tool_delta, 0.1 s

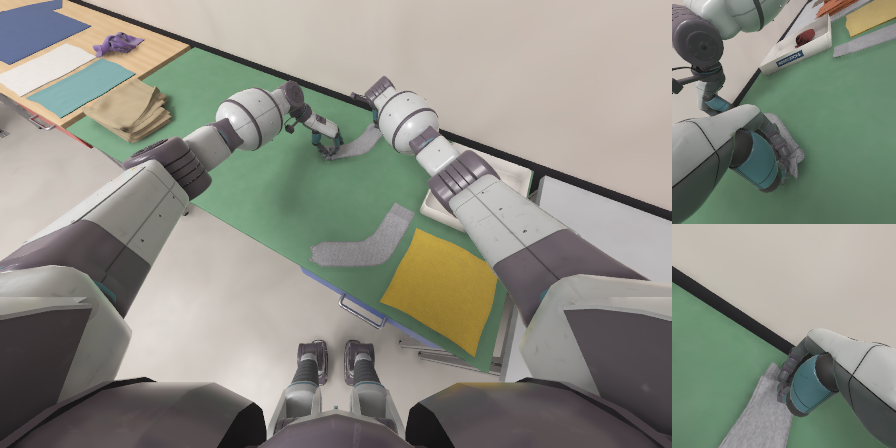R 191 695 838, 2 100 3, 50 -4 87, 4, tips 24 54 146, 30 74 151, 6 83 152. L -37 695 686, 2 100 0, -100 2 -7, 2, tips 23 -54 146, 30 -73 151, 6 -80 151. Base. Head 0 63. Camera 1514, 0 89 45, 100 0 0

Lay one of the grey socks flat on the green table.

R501497499500500500496t500505499i500494499m500493499 L500498499500500500498t500496500i500506499m500505500 B500500500
